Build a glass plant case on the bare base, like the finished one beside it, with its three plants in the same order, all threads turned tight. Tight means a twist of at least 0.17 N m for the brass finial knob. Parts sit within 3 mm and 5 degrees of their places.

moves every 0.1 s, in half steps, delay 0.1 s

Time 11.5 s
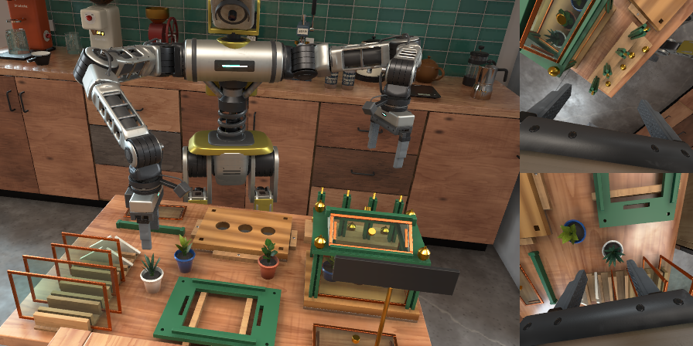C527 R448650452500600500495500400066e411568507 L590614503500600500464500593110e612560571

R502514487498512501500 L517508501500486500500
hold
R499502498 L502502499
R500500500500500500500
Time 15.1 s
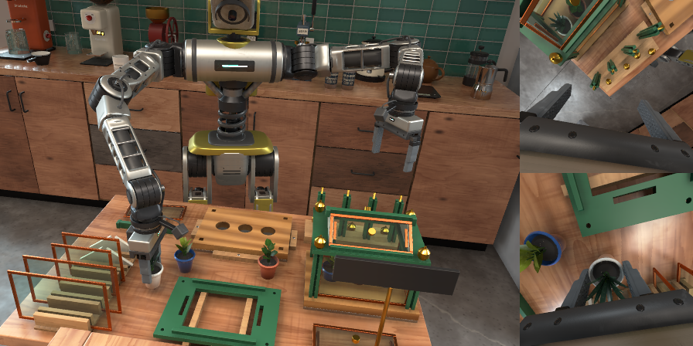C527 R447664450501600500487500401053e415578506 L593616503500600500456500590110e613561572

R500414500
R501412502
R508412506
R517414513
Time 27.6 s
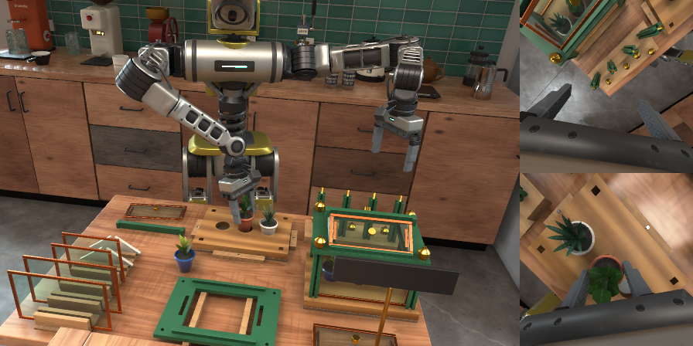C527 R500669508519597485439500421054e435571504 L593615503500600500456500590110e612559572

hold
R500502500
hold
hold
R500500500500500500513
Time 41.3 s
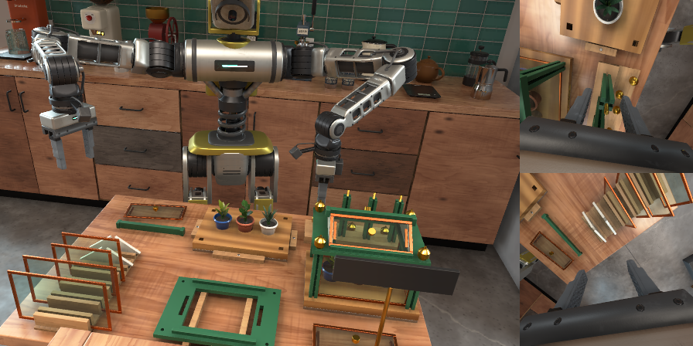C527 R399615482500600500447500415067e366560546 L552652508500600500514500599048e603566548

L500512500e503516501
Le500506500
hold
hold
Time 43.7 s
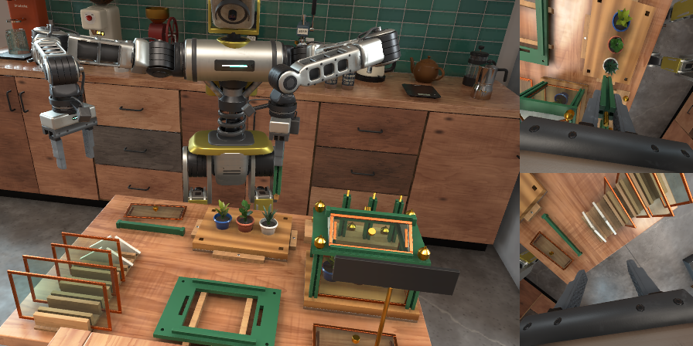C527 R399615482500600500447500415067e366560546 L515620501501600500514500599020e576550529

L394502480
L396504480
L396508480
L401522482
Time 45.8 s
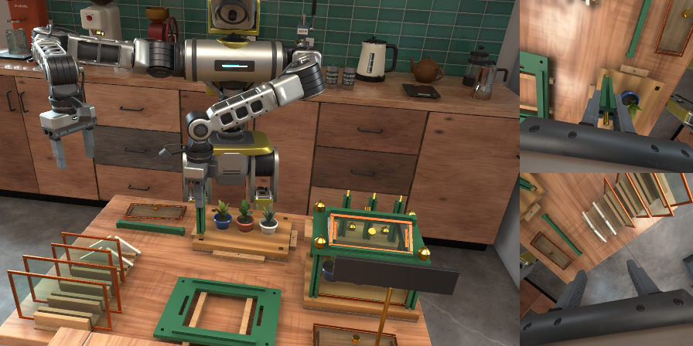C527 R399615482500600500447500415067e366560546 L471648493500600500513500599020e534568516

L500510500
L500512500
L500512500
L500516500
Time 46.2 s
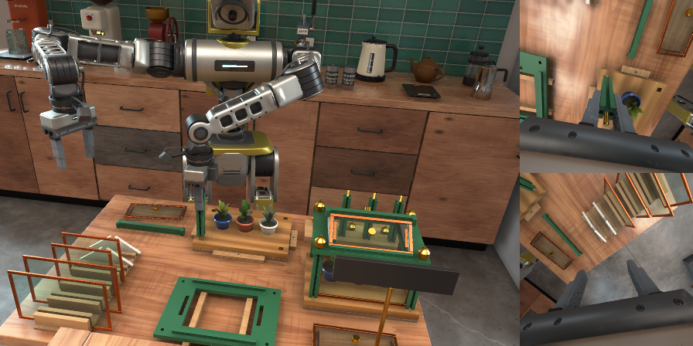C527 R399615482500600500447500415067e366560546 L471650493500600500513500599020e534569516

L501518502
L501520502
L501522502
L500522500
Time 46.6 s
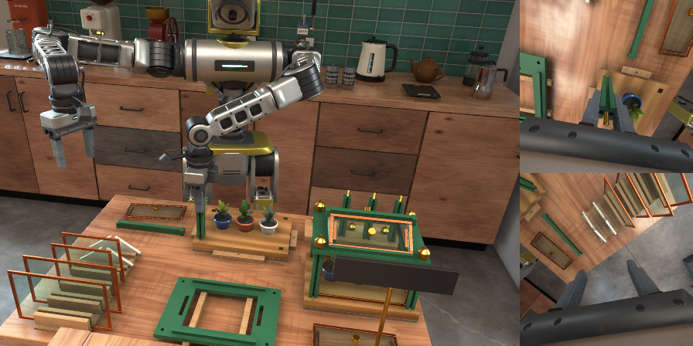C527 R399615482500600500447500415067e366560546 L471652493500600500513500599020e534570516

L500522500
L501522502
L501522502
hold
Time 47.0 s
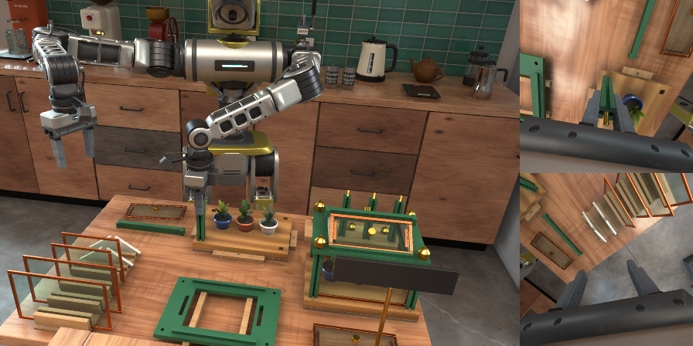C527 R399615482500600500447500415067e366560546 L471653493500600500513500599020e533571516

hold
L499502498
hold
hold
hold
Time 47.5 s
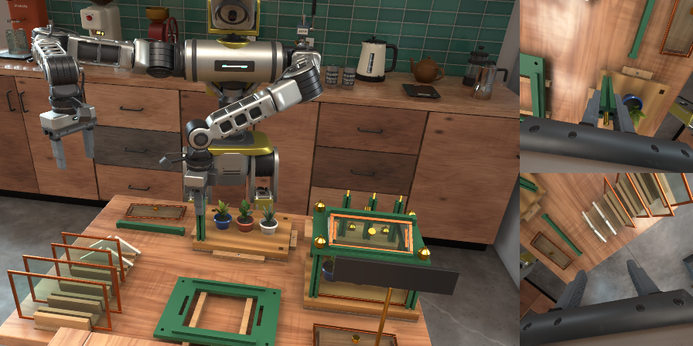C527 R399615482500600500447500415067e366561546 L471653493500600500513500599020e533571516

L500500500500500500500
hold
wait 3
L500500500500500500529
hold
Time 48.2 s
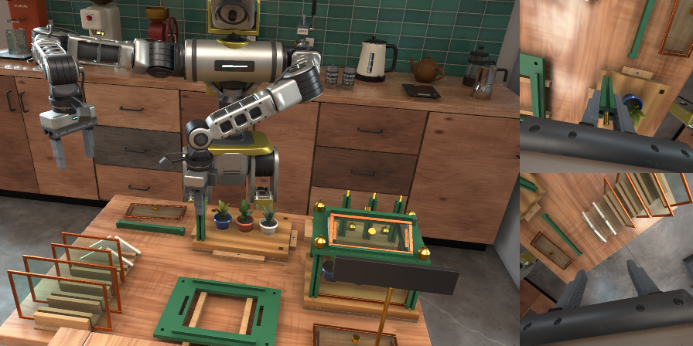C527 R399615482500600500447500415067e366560546 L471653493500600500513500599020e533571516

hold
hold
L500496500
L501488502498500501500
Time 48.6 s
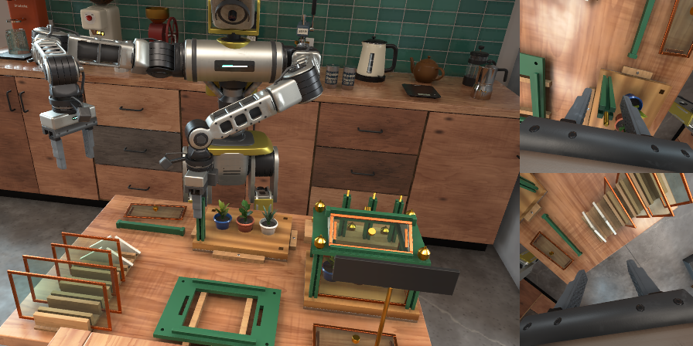C527 R399615482500600500447500415067e366560546 L471653493500600500513500599049e533571516

L499468503
L498440501
L508430499
L525444504
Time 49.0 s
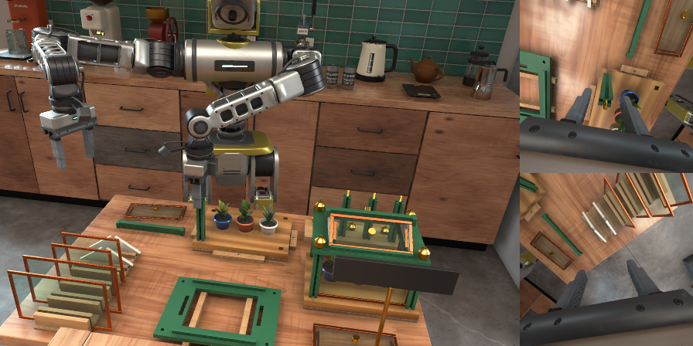C527 R399615482500600500447500415067e366560546 L471642493500600499513501599049e536564516

L549466507
L577484510
L599496513
L608498514
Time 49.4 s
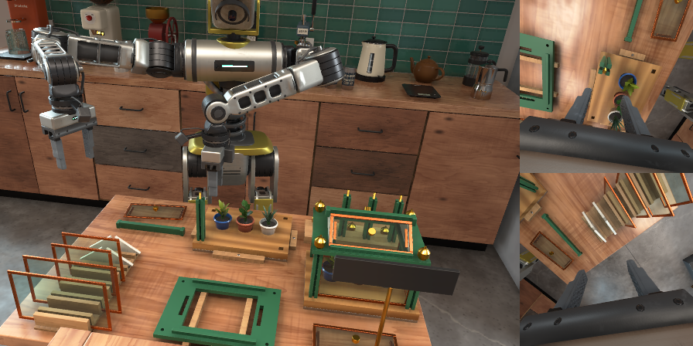C527 R399615482500600500447500415067e366560546 L487637495500600499513501599049e552559518

L608498514
L608500514e593488532
L608500514e589486540
L611498516
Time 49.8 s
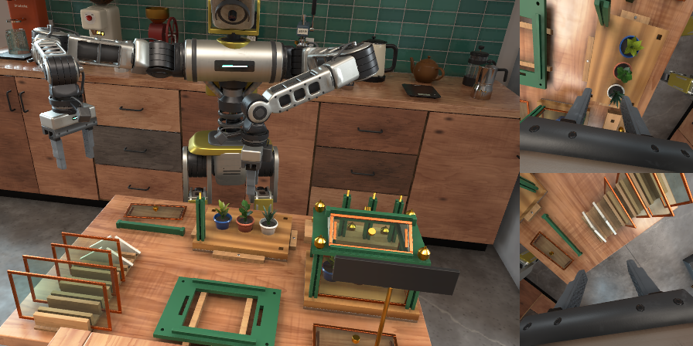C527 R399615482500600500447500415067e366561546 L510637498500600499513501599049e573556525

L610498514
L608500514
L608498514
L608498514
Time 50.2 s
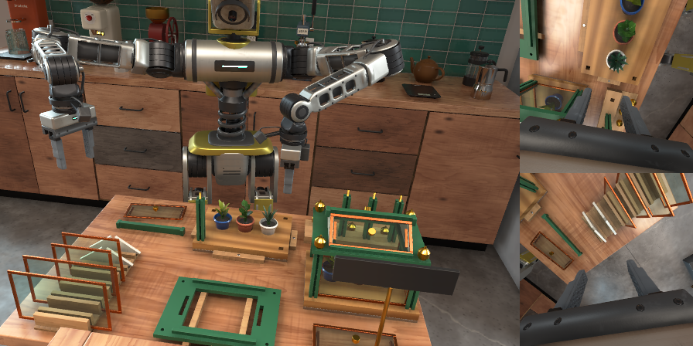C527 R399615482500600500447500415067e366561546 L534636501500600499513501599049e592557538

L609498516502500499500e564506571
L611498516e560506577
L604500514e549512572
L592500511
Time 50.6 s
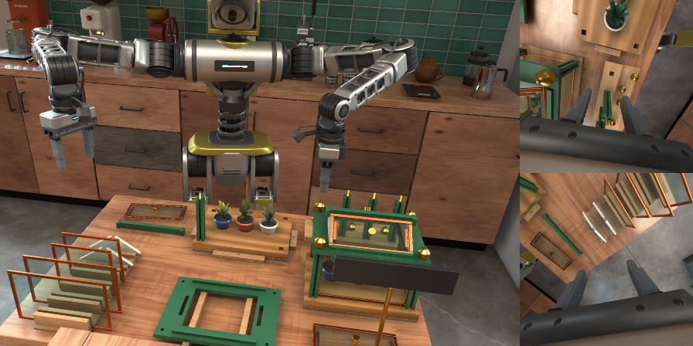C527 R399615482500600500447500415067e366561546 L560636504499600500513500599049e605559554

L573498509
L551498506
L528500503
L513500500
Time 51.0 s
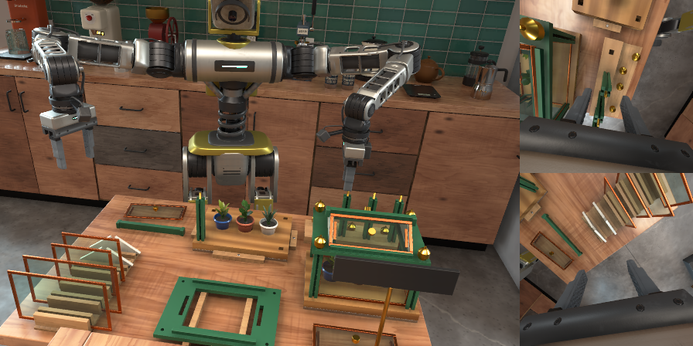C527 R399615482500600500447500415067e366561546 L570636506500600500513500599049e610562562

hold
L500500500
hold
L500506500
L500520500
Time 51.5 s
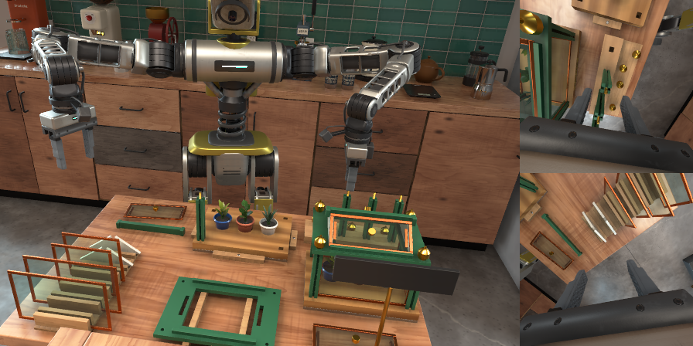C527 R399615482500600500447500415067e366561546 L570636505500600500513500599049e610562562

L500536500e499520492
L499550498e501526491
L499556498e498520488
L500554500
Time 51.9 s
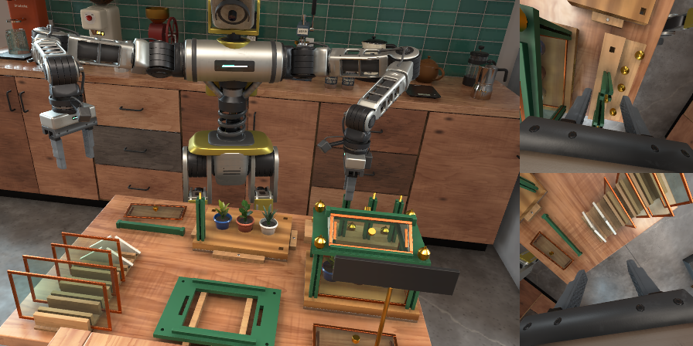C527 R399615482500600500447500415067e366560546 L570646505500600500513500599049e609566560

R500500500 L501546502
L500534500
L500520500
L500508500
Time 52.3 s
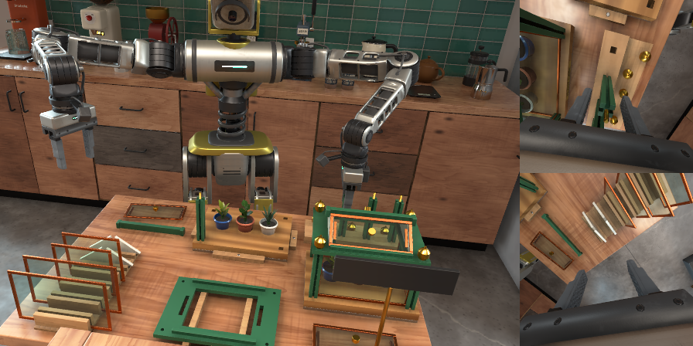C527 R399615482500600500447500415067e366561546 L570654505500600500513500599049e609569558

hold
hold
L500500500499500498460
L500500500499500498460
L498500501500500500460
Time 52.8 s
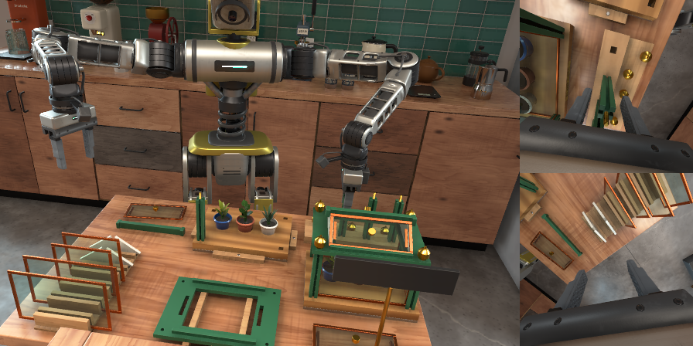C527 R399615482500600500447500415067e366561546 L570654505501600500513500599025e609569558

hold
L500498500
L500484500
L500466500
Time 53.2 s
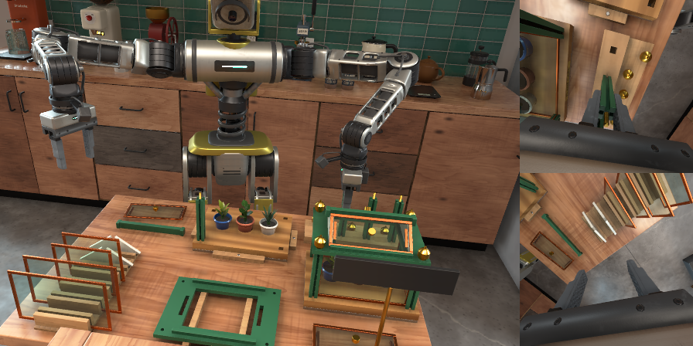C527 R399615482500600500447500415067e366561546 L570654505500600500513500599020e609568558

L494444502
L486426503
L468424506
L446436514
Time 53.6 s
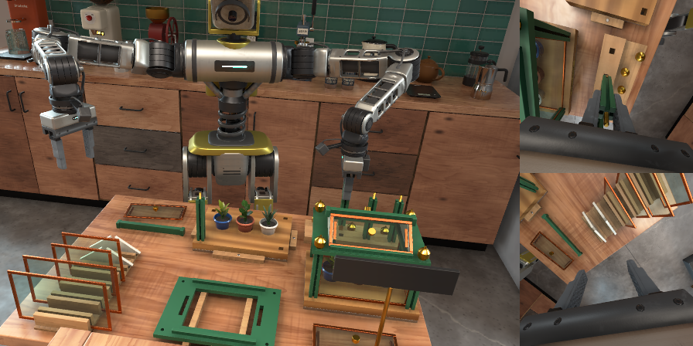C527 R399615482500600500447500415067e366561546 L568640506500600500513500599020e610564561

L425458521e482472472
L411478523e473472456
L403490524e468478448
L401496525e459482440
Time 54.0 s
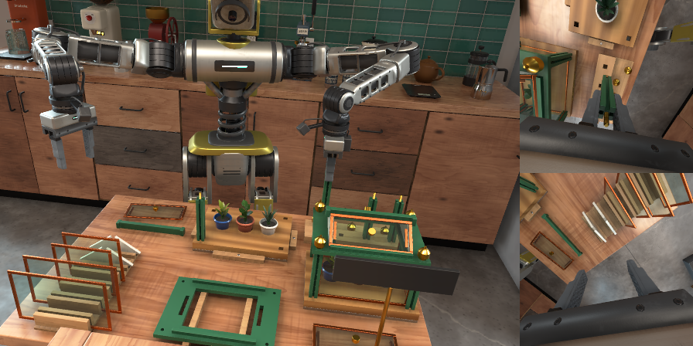C527 R399615482500600500447500415067e366560546 L548632511501600500513500599020e604559552

L399500525e451482436
L399500525e444484434
L401498527e439488436
L401498525e433488438
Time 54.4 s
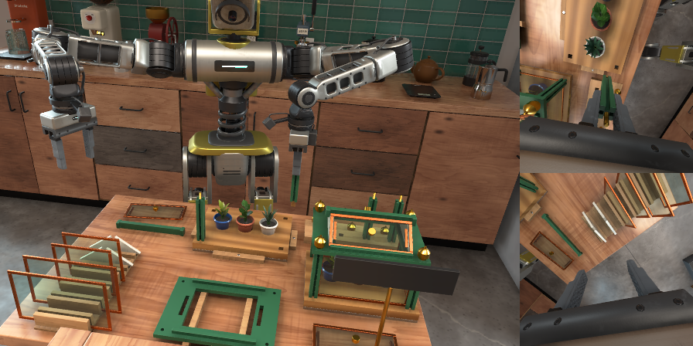C527 R399615482500600500447500415067e366560546 L529632516501600500513500599020e591555538

L401498525e421488440
L401498525e416492444
L401498525e410492450
L401498525e408494457
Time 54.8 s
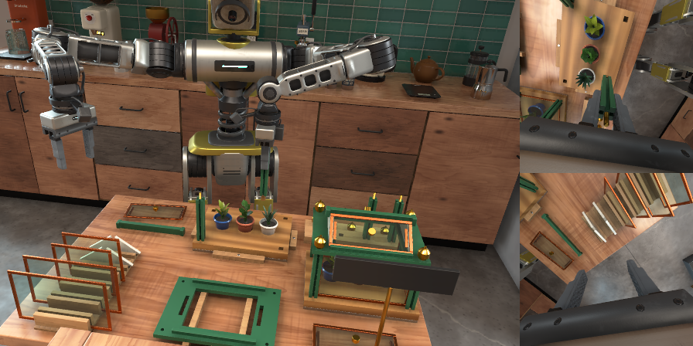C527 R399615482500600500447500415067e366560546 L507632522501600500513500599020e573553526

L401498525e406496464
L403500524501502502500e402502472
L409514524
L418532521
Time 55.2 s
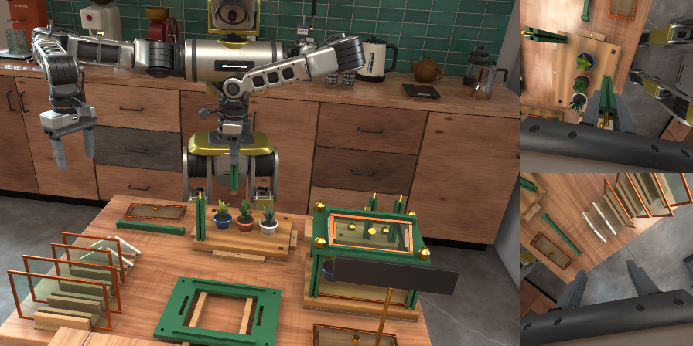C527 R399615482500600500447500415067e366560546 L484633528501600500514500599020e551554519

L444548515
L473560507
L492552503
L500534500
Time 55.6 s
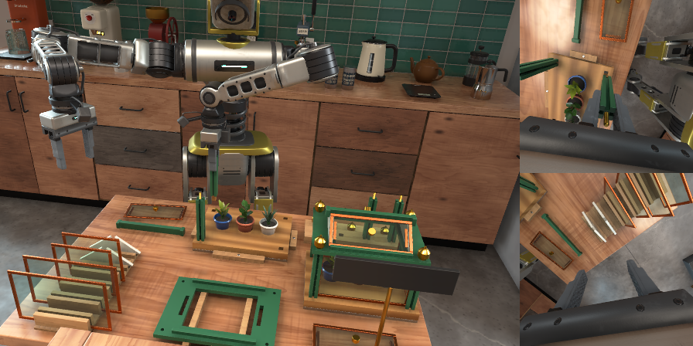C527 R399615482500600500447500415067e366560546 L476643530500600500514499599020e541561517

L500516500
L500506500
hold
hold
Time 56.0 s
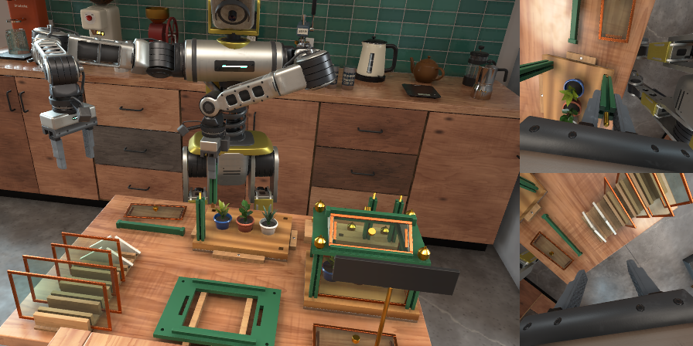C527 R399615482500600500447500415067e366560546 L476646530500600500514500599020e541562517

hold
L500504500
L499508498
L499510498500498500500
L500512500
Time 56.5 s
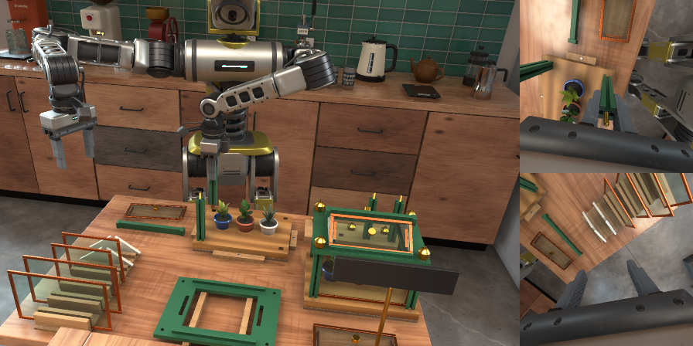C527 R399615482500600500447500415067e366560546 L476648530500600500513500599020e540563516

L500512500
L500512500
L500510500
L500512500
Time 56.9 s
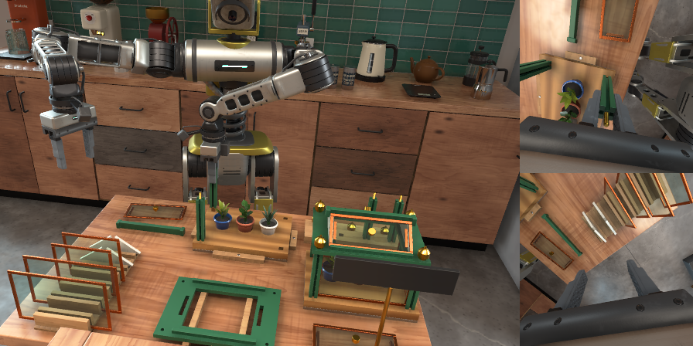C527 R399615482500600500447500415067e366560546 L476650530501600500513500599020e540564516

L500514500
L500516500
L500518500
L500520500
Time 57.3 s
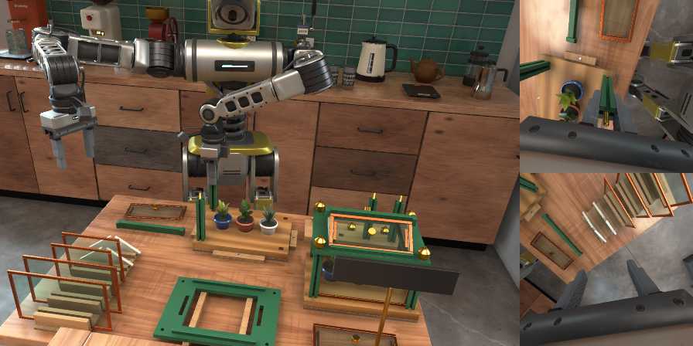C527 R399615482500600500447500415067e366560546 L476651530501600500513500599020e539565516

L500520500
L500520500
L498520501
L500520500
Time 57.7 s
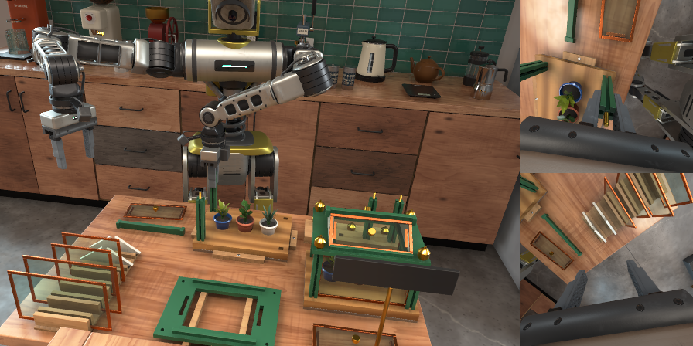C527 R400615482500600500447500415067e366560546 L476653530500600500513500599020e539566516

hold
L499500498
L500500500500500500500
hold
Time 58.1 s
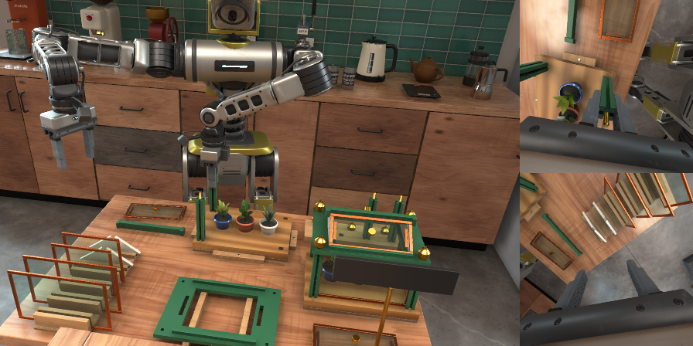C527 R399615482500600500447500415067e366561546 L476653530500600500513500599020e539567516

L500500500
hold
hold
L500500500500500500529
hold
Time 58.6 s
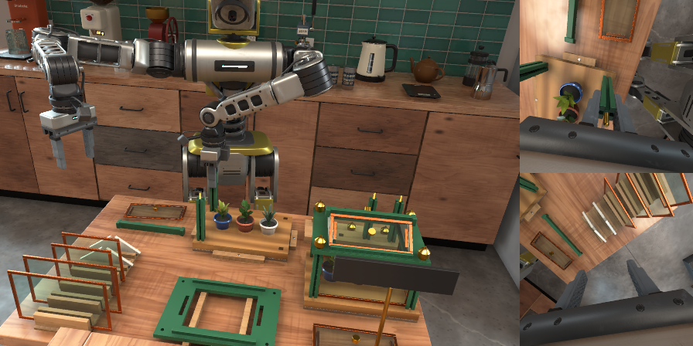C527 R399615482500600500447500415067e366560546 L476653530500600500513500599046e539566516

hold
hold
hold
L500490500
L500472500
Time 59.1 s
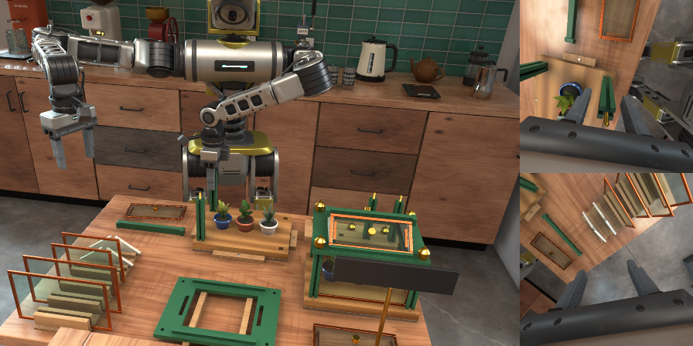C527 R399615482500600500447500415067e366560546 L476652530500600500513500599049e539566516

L500450500
L502430499
L508430497
L518446496
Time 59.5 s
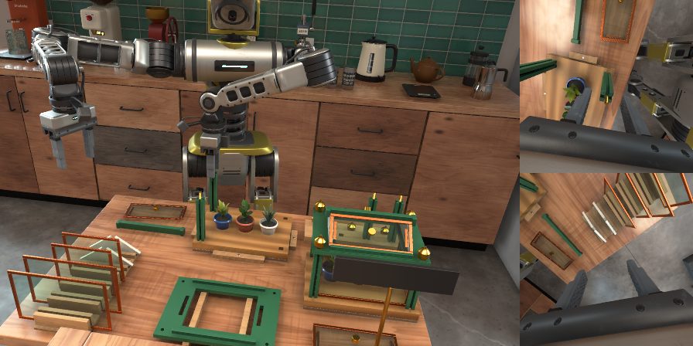C527 R399615482500600500447500415067e366560546 L476639530500600500513500599049e543559517

L542468492
L568486484
L590498478
L600502477
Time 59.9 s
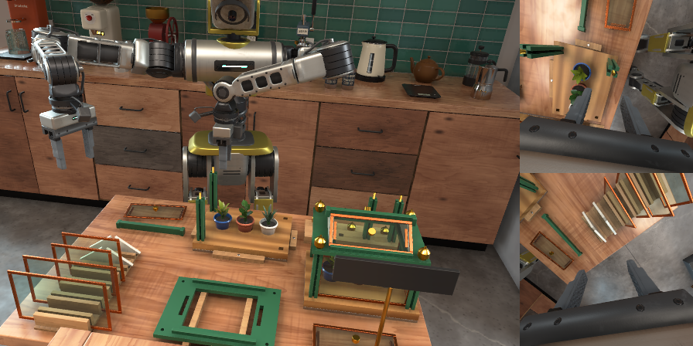C527 R399615482500600500447500415067e366560546 L490635526500600500513500599049e558556520

L602502477e600494534
L602502477e599494543
L600502477e597500550
L600502477e590504556
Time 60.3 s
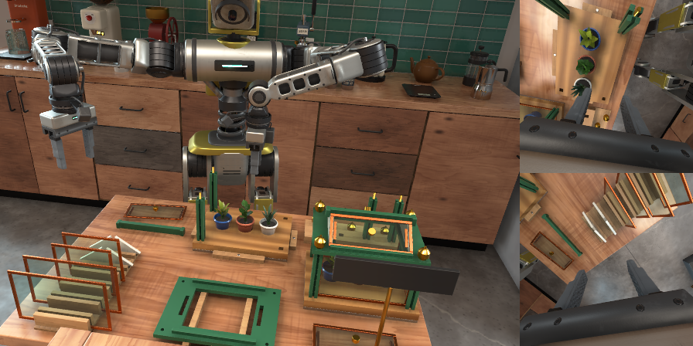C527 R399615482500600500447500415067e366560546 L515635521499600500513500599049e580556529

L602500477e584504563
L602502477
L602502477
L602500477
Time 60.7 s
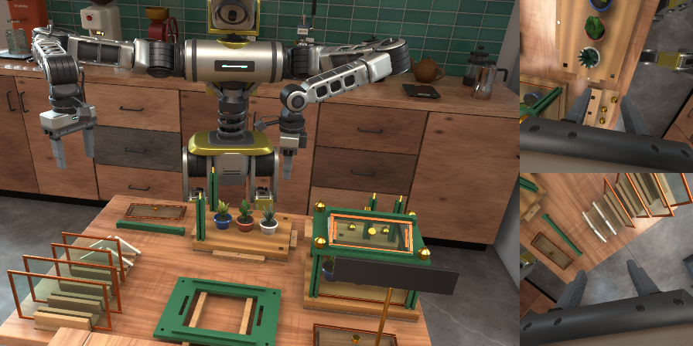C527 R399615482500600500447500415067e366560546 L534636516500600500513500599049e597558543

L600500477
L602502477
L602502477e538512563
L602502477e529510556
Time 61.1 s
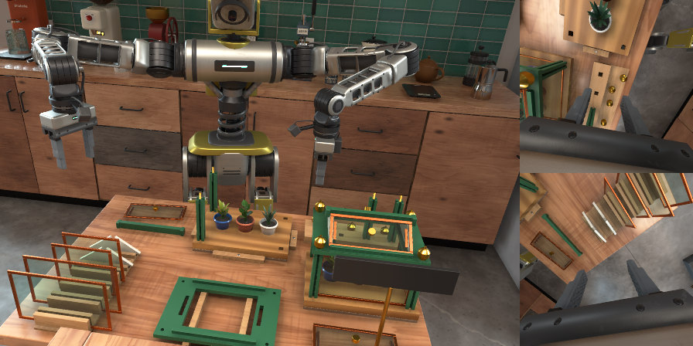C527 R399615482500600500447500415067e366560546 L556636511499600500513500599049e608561558

L599500475e522510547
L599500475
L592500478
L580500482
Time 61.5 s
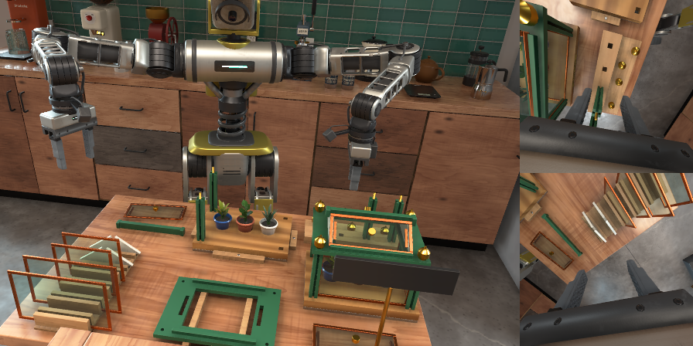C527 R399615482500600500447500415067e366561546 L579636505499600500513500599049e612564567

L561502486
L541502490
L523500494
hold
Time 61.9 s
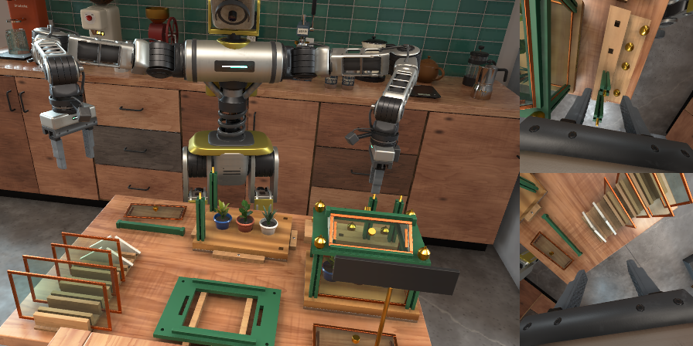C527 R399615482500600500447500415067e366561546 L587636503500600500513500599049e613566569

hold
L498502501
L497514499
L499528498
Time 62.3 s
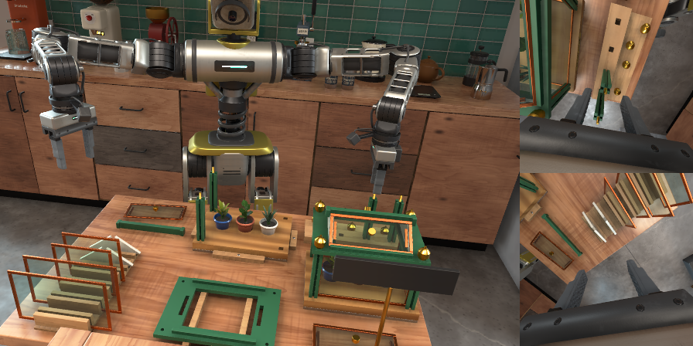C527 R399615482500600500447500415067e366561546 L587637503500600500513500599049e613566569

L499544498
L499554498
L500556500
L500550500
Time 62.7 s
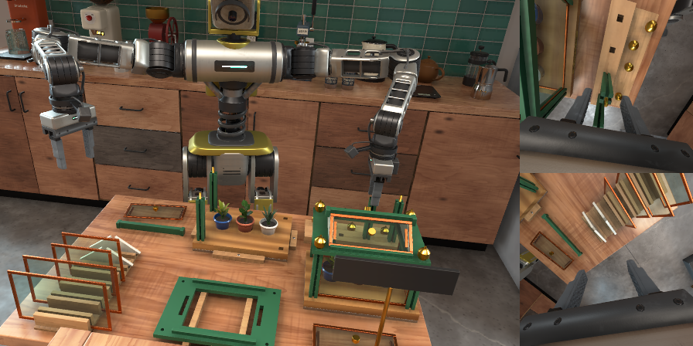C527 R399615482500600500447500415067e366561546 L587648503500600500513500599049e612568566

L500538500
L500526500
L500512500
hold
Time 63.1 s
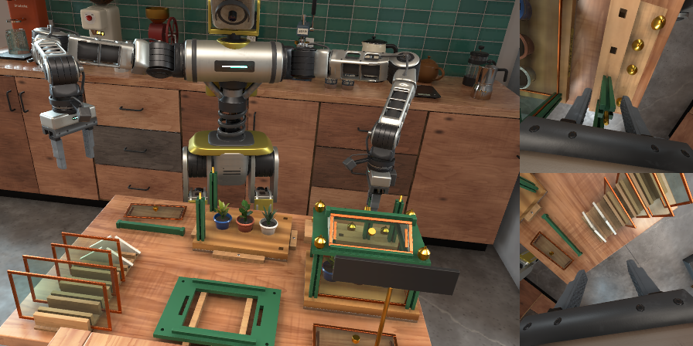C527 R399615482500600500447500415067e366561546 L587654503500600500513500599049e612570564

hold
L500500500500502500460
L500500500500502500460
L500500500500500500460
hold
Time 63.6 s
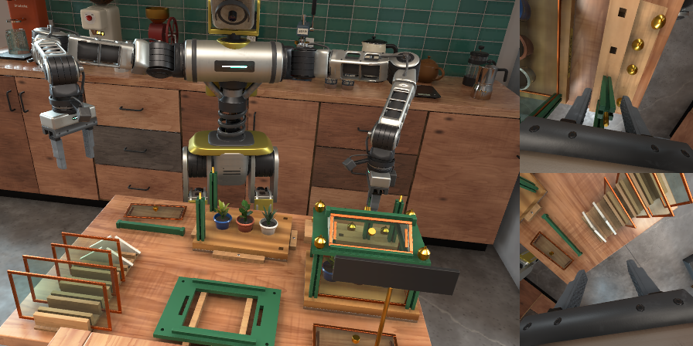C527 R399615482500600500447500415067e366561546 L587654503500600500514500599049e612570565

hold
L500500500500500500475
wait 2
L500490500
L500474500
